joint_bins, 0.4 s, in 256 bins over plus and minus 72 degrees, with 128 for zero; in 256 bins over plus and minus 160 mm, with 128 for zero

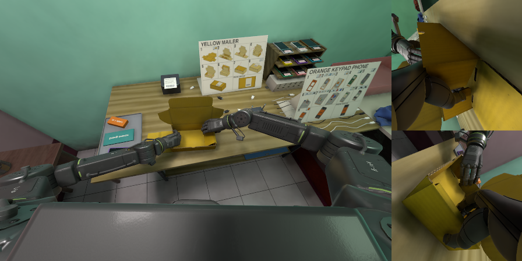R joints 56 44 -84 97 94 -35 -65, 479 -67 39, 28 16 -95, -12 98 13, 39, tips 12 14 104, 18 66 105, 4 65 105, -10 63 102, -23 64 92. L joints 29 53 -74 117 -7 -31 -8, 457 115 26, 79 10 -60, -8 100 6, 0, tips 14 -33 104, 18 -43 106, 4 -42 105, -10 -41 101, -23 -40 91. Torso joints 752. Base. Head 1 57. Camera 122 1 608, 54 1 -84, 1 -100 0

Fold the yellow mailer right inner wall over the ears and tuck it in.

132 124 122 132 99 121 154 46 129 134 127 128 123 128 128 124 128 128 124 128 128 125 128 128 128 128 128 128 128 128 0 127 128 129 128 128 128 128 128 128 128 128 128 128 128 128 128 128 128 128 128 128
